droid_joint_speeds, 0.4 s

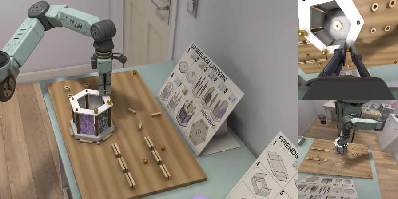R joints -37 110 71 116 63 97 -57, 578 -178 177, 0 -1 -100, 46 89 0, 13. Torso joints 608. Base. Camera -122 -1272 1054, 53 62 -58, 78 -62 5

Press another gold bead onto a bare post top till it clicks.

[0.00, -0.01, 0.02, 0.02, 0.02, -0.02, -0.01, 0.94, 0.000, 0.000, 0.000, 0.000]
